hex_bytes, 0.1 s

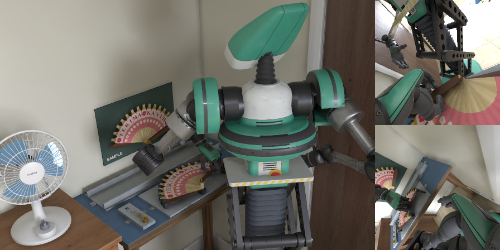R 310 907 1487, -95 23 -20, -5 53 85, 96, tips 15 -12 123, 21 106 124, 4 106 125, -13 107 122, -28 104 102. L 45 959 1550, -2 100 -3, -81 0 59, 9, tips 18 -29 107, 18 -63 108, 6 -44 68, -10 -41 61, -22 -40 55. Base. Camera 1015, -2 42 91, 100 6 0

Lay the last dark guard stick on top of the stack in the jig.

800800800800800800000800800800800800800800800800800800800800800800800800800800800800E9E80780E80D7FF7E2809800800800800800800800800800800800800
